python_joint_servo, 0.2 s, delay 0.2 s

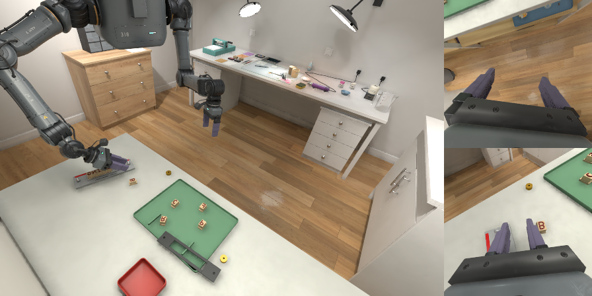R joints 57 61 -112 82 -6 32 -140, 427 -281 872, 19 76 -62, 97 -23 2, 36. L joints 15 -6 -11 94 11 -104 80, 519 124 977, 8 -12 -99, -98 19 -10, 94. Torso joints 645. Base. Camera 1213 -431 1580, -57 53 -63, 62 78 10
right.servo_j([1.001, 1.060, -1.963, 1.438, -0.097, 0.562, -2.447])
right.gripper.move(0.036)
left.servo_j([0.268, -0.108, -0.191, 1.632, 0.188, -1.822, 1.400])
left.gripper.move(0.094)
torso.move(0.645)
base.move(0.000, 0.000, 0.000)

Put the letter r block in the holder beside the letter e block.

right.servo_j([1.002, 1.060, -1.963, 1.437, -0.098, 0.564, -2.447])
left.servo_j([0.269, -0.110, -0.190, 1.632, 0.188, -1.821, 1.399])
base.move(0.085, 0.078, -0.120)
